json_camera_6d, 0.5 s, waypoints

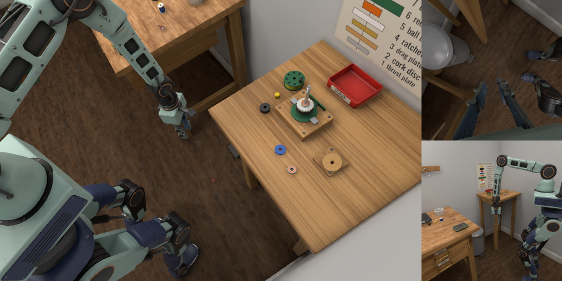R -99 -41 1036, 19 46 87, -23 88 -41, 30. Base. Camera 1479, -19 -45 -87
{"arm": {"position": [-0.099, -0.041, 1.036], "rotation": [0.953, 0.123, -0.275, -0.232, 0.881, -0.411], "gripper": 0.030}, "base": [0.000, 0.000, 0.000]}

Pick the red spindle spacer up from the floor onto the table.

{"arm": {"position": [-0.063, 0.048, 1.206], "rotation": [0.953, 0.122, -0.277, -0.231, 0.885, -0.405], "gripper": 0.030}, "base": [0.000, 0.000, 0.000]}
